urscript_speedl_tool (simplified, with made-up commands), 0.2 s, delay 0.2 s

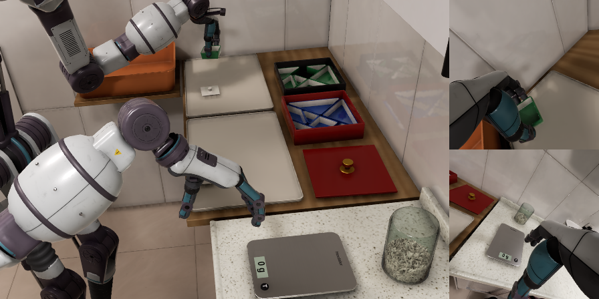R -50 661 717, 0 100 0, 99 0 -10, 119, tips 21 -14 152, 30 130 154, 6 130 154. L -99 762 1752, -2 100 1, -19 1 -98, 64, tips 22 -14 154, 33 -98 155, 9 -98 155. Base. Camera 864, -4 58 81, 100 6 0

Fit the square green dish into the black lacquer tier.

right: speedl(in_tool([0.000, 0.000, 0.000, 0.00, 0.00, 0.00]), a=5)
right: rq_move(0)
right: set_thumb([0.000, 0.000, 0.000])
right: set_index([0.000, 0.000, 0.000])
right: set_middle([0.000, 0.000, 0.000])
left: speedl(in_tool([0.209, -0.027, 0.002, 0.00, 0.02, 1.20]), a=5)
left: rq_move(150)
left: set_thumb([0.000, 0.000, 0.000])
left: set_index([0.000, 0.000, 0.000])
left: set_middle([0.000, 0.000, 0.000])
set_base([0.000, 0.000, 0.00])
